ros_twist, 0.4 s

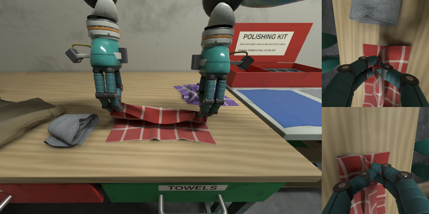R 441 -115 884, -21 0 -98, -98 0 21, 0, tips 0 -6 145, 12 0 146, -12 4 147. L 447 118 897, -20 1 -98, 98 0 -20, 0, tips 0 7 145, 12 -3 147, -12 -4 146. Base. Head 0 33. Camera 197 0 1054, 84 0 -54, 0 -100 0

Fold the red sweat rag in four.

right_twist: {linear: {x: 0.052, y: -0.001, z: 0.030}, angular: {x: 0.00, y: -0.13, z: 0.00}}
right_gripper: {position: 0.000}
right_thumb: {thumb_x: 0.000, thumb_y: 0.000, thumb_z: 0.000}
right_index: {index_x: 0.000, index_y: 0.000, index_z: 0.000}
right_middle: {middle_x: 0.000, middle_y: 0.000, middle_z: 0.000}
left_twist: {linear: {x: 0.060, y: 0.001, z: 0.045}, angular: {x: 0.00, y: -0.14, z: 0.00}}
left_gripper: {position: 0.000}
left_thumb: {thumb_x: 0.000, thumb_y: 0.000, thumb_z: 0.000}
left_index: {index_x: 0.000, index_y: 0.000, index_z: 0.000}
left_middle: {middle_x: 0.000, middle_y: 0.000, middle_z: 0.000}
cmd_vel: {linear: {x: 0.000, y: 0.000}, angular: {z: 0.000}}
head: {pan: 0.00, tilt: 0.00}
